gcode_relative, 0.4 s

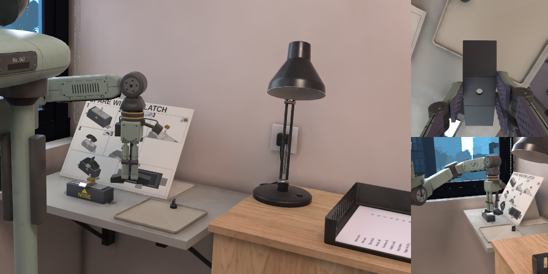R 614 -171 916, 0 0 -100, -98 -20 0, 36. Camera -806 -669 1347, 96 20 -21, 21 -98 6

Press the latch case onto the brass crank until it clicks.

G91 G1 X29.2 Y87.1 Z8.4 A-0.2 B-0.1 C-19.8 S22.7
